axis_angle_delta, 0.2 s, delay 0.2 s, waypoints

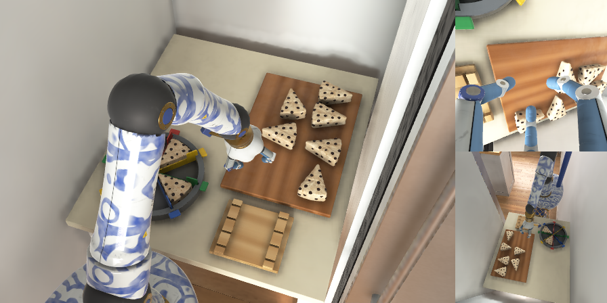R 542 -93 109, 36 -6 -93, 77 -55 33, 55, tips 0 -36 147, 31 18 146, -31 18 147. Base. Camera -169 -293 1167, 54 20 -82, 30 -95 -3

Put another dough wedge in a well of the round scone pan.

position: -0.4 -11.1 -0.9; rotation: -0.24 0.43 0.87 29.2; gripper: 5.5; thumb: 0.0 0.0 0.0; index: 0.0 0.0 0.0; middle: 0.0 0.0 0.0
base: 0.0 0.1 0.0
